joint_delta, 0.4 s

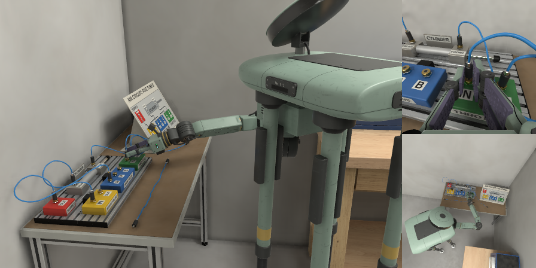R joints 33 84 -94 119 -139 26 45, 685 408 888, 34 88 -34, 93 -37 -1, 13. Torso joints 599. Base. Camera -723 735 1462, 86 -40 -33, -43 -90 -2

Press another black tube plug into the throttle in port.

R491497482490491505506487
